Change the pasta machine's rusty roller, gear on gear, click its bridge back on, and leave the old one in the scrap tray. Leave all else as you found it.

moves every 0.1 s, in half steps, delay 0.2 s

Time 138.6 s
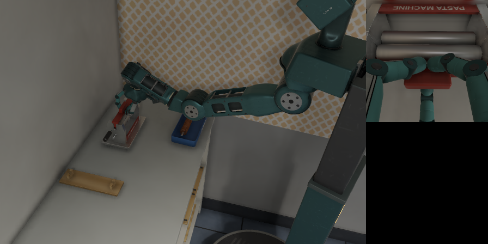C538 R448727549462592512433482428015t500490648i508505647m476514651e517685503

R496496499t500509494i486492489m531482483
R496498499t500495500i500500498m517490493
Rt500479504i517510504m499501500
R496500499t500474505i523513505m492505501
Rt500476504i524514505m490506501
R500496498t500490501
R504476499t500498500i504503500m497502500
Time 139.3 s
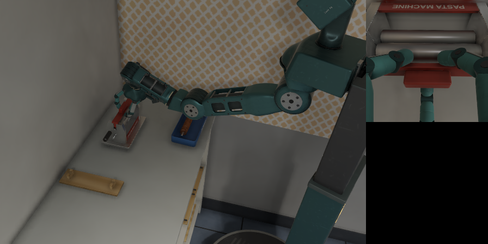C538 R448727549462592511433482428053t500464652i529517652m470517652e517684503

R511458498i499500500
R519446495501500506500t500501500m501500500
R530446493504500513500t500501500
R542452489506500523500
R553458485509500530500
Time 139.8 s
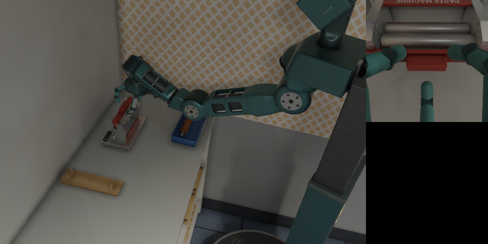C538 R451717548458590512434479428059t500462652i533519653m467519652e519687503

R560462482510500534500
R566456481511500541500
R570456480513500545500
R562462482511500541500
R543474487507498528500
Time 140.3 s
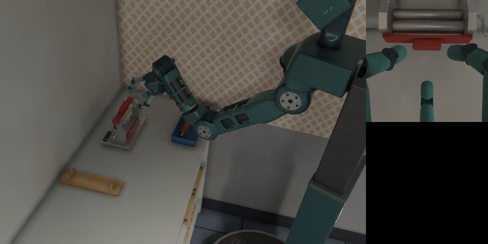C538 R466706544432571520443467425058t500463652i533519653m468519652e534708499

R519486495504500515500
R504496499501500504500
hold
hold
hold
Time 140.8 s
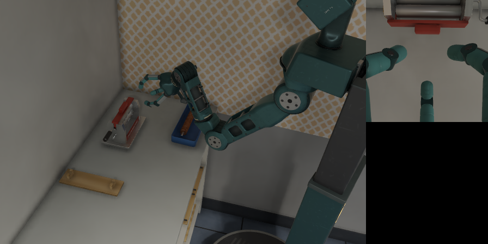C538 R471702542423560523448462424058t500463652i533519653m468519652e540714497

hold
hold
R500500500
hold
hold
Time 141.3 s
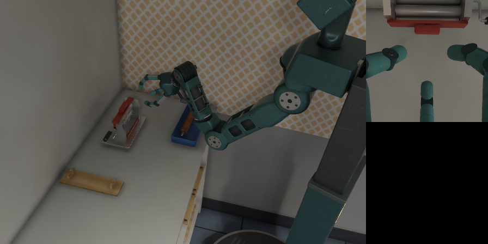C538 R471702542423560523448462424058t500463652i533519653m468519652e540714497

hold
hold
hold
hold
hold
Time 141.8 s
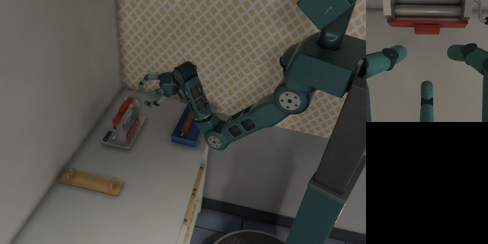C538 R471702542423560523448462424058t500463652i533519653m468519652e540714497

done
